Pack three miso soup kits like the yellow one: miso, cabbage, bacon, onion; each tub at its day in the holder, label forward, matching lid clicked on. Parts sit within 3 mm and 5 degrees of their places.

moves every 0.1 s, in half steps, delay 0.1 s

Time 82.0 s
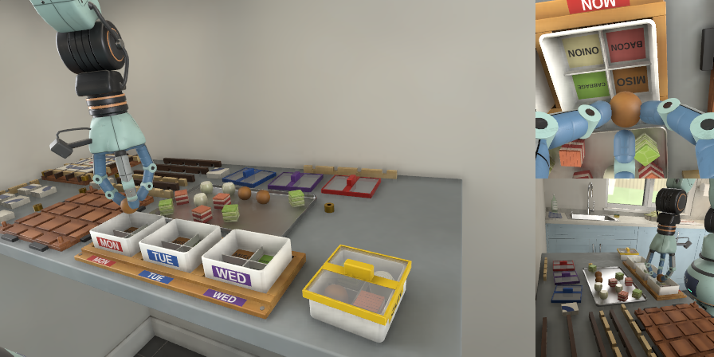C520 R433553389501600500459500591022t500480646i518511646m487507644e431421336

R497508500498502501500
hold
hold
hold
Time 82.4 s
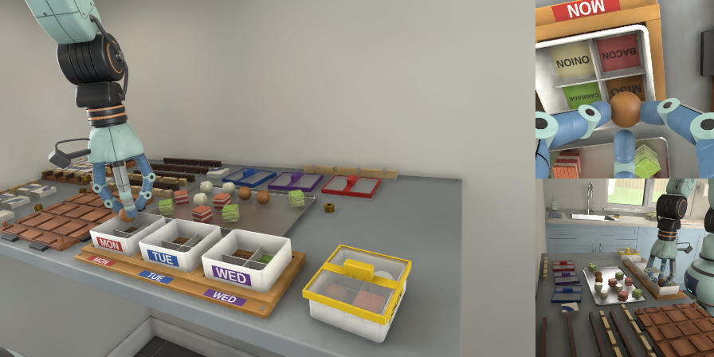C520 R431556389500600500461500592022t500480646i518511646m487507644e431423339

R500502500t500503499i498495498
Rt500501500i499498500
Rt500499500i501501500m499501500
Rt500497500i502502500m497502500
Rt500495499i504502499m495503500
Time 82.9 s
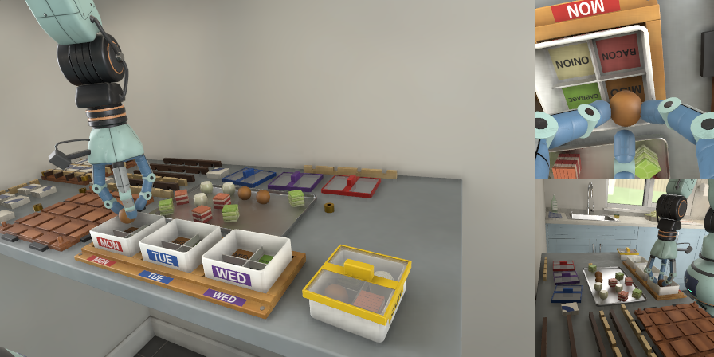C520 R431556389500600500461500592023t500479647i519512647m487507644e431423339

Rt500493500i506503500m491505502
Rt500495500i504501500m492505502
Rm493504501
Rm496502501
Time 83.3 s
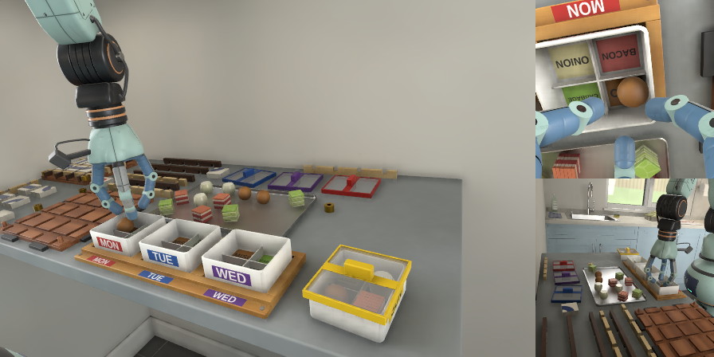C520 R431556389500600500461500592037t500472647i524515646m480512646e431423339

hold
Rm499501501
hold
hold
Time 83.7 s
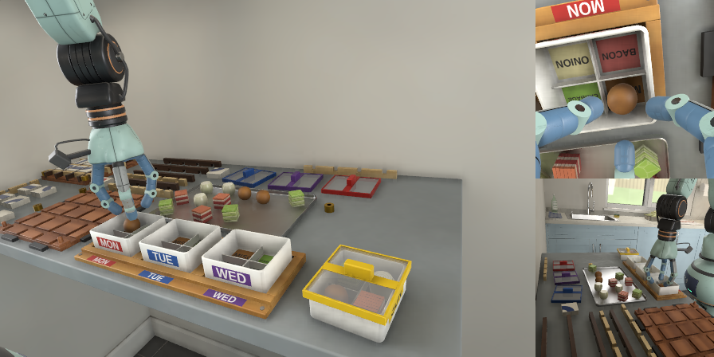C520 R431556389500600500461500592040t500472647i524514646m476514647e431423339

hold
R483498501512500506500
R467496504523500510500
R464498503526500510500
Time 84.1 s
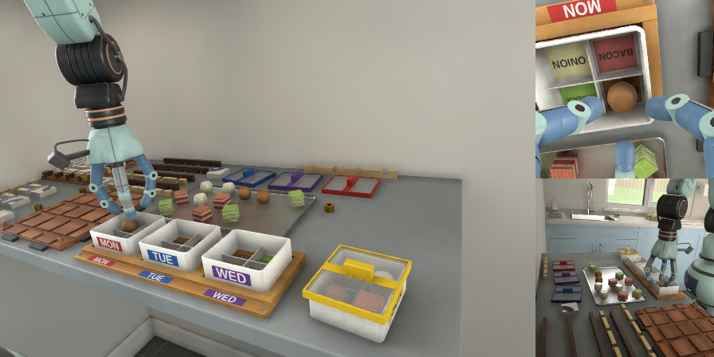C520 R430556389498600503461496592041t500472647i524514646m476514647e431422338

R467502504523500510500
R481502502513500507500
R494500502
hold
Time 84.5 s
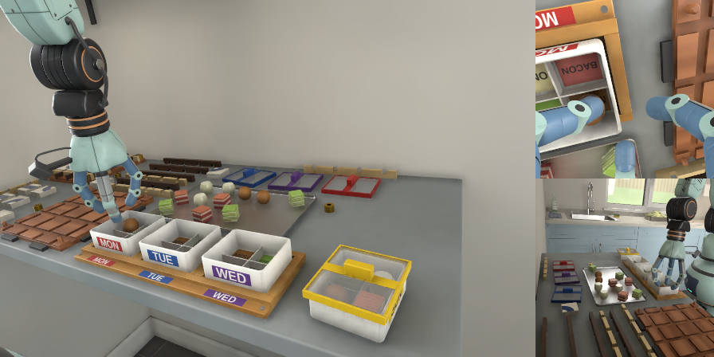C520 R423556390492598519462480590041t500472647i524514646m476514647e430420334

R500500500500500500500
hold
hold
R500508500
R499512498
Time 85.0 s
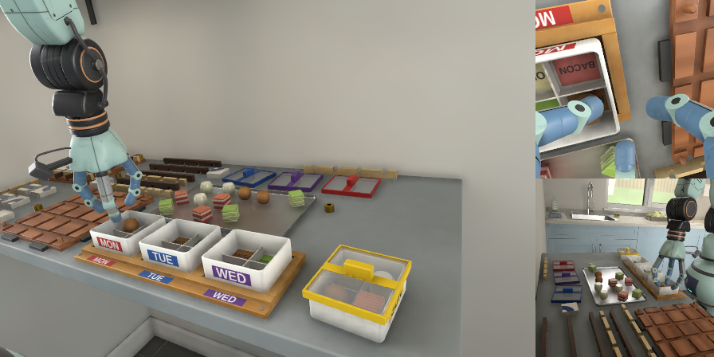C520 R423556390492598519462479590041t500472647i524514646m476514647e430420334

R499510498
R500504500
R501502502
R503500503
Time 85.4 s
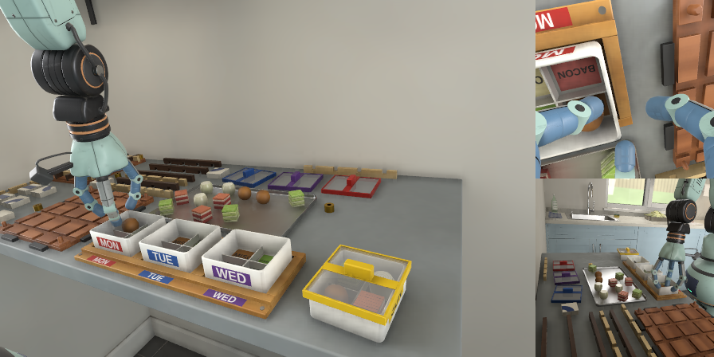C520 R423558390492598519462479590041t500472647i524514646m476514647e430421336

R504500502
R504500502
hold
R501498502
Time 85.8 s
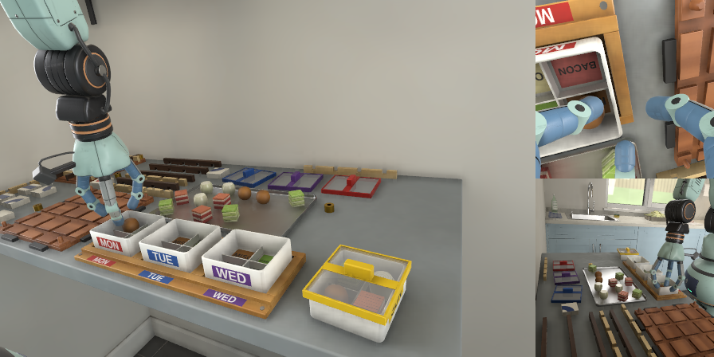C520 R424558391492598519462479590041t500472647i524514646m476514647e430421336

R500490500
R502484499499500498500
R509488492488498494500
R521494485478500492500
